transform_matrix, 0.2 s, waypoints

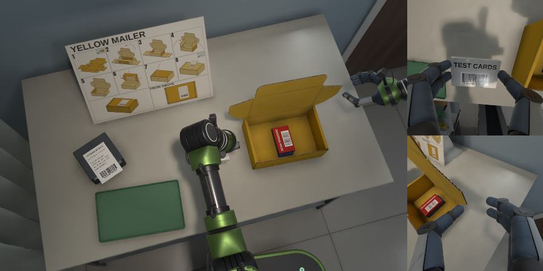R 654 -229 983, 51 57 -65, 74 -67 -1, 40, tips 0 -29 145, 12 28 147, -12 28 146. L 525 216 928, 10 9 -99, 4 -100 -9, 83, tips 0 50 146, 12 -50 147, -12 -50 146. Base. Camera 158 316 2144, 33 -6 -94, -14 -99 1
right matrix: 0.437 0.741 0.509 0.654 0.475 -0.671 0.569 -0.229 0.764 -0.006 -0.645 0.983; gripper: 0.040; thumb: 0.000 -0.029 0.145; index: 0.012 0.028 0.147; middle: -0.012 0.028 0.146
left matrix: 0.994 0.041 0.101 0.525 0.032 -0.995 0.094 0.216 0.104 -0.091 -0.990 0.928; gripper: 0.083; thumb: 0.000 0.050 0.146; index: 0.012 -0.050 0.147; middle: -0.012 -0.050 0.146
base: 0.000 0.000 0.000

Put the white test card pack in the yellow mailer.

right matrix: 0.437 0.742 0.509 0.654 0.475 -0.671 0.570 -0.229 0.764 -0.007 -0.645 0.983; thumb: 0.000 -0.029 0.146; middle: -0.012 0.028 0.147
left matrix: 0.992 0.050 0.115 0.554 0.041 -0.996 0.073 0.132 0.118 -0.068 -0.991 0.927; gripper: 0.068; thumb: 0.000 0.036 0.145; index: 0.012 -0.038 0.147; middle: -0.012 -0.037 0.146
